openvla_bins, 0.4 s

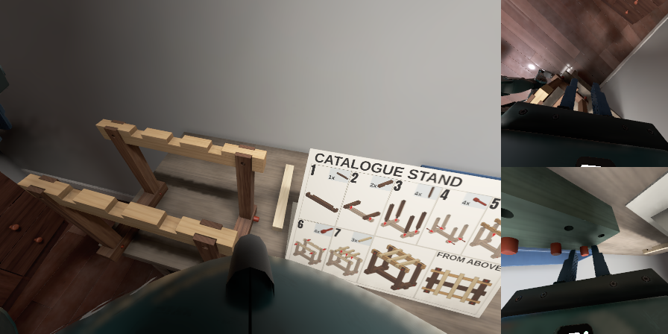R 595 103 564, -35 2 93, -86 38 -34, 27. L -445 -67 359, -25 69 67, -25 -72 65, 26. Base. Head 0 48. Camera 1350, 0 -67 -74

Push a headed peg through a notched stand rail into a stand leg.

128 128 128 128 128 128 0 128 128 128 128 128 128 61 128 128 128 128 128
